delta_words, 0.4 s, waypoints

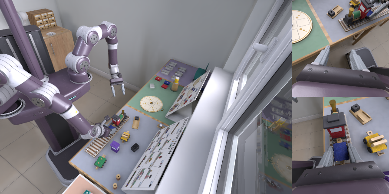R -149 859 603, 36 69 62, 86 0 -50, 47. L -130 816 893, 26 73 -63, -92 0 -38, 64. Base. Camera 891, 6 68 73, 100 -9 0

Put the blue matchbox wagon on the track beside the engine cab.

R right 0 tipaway 0 open 15 L right 0 cw 1 B500500500
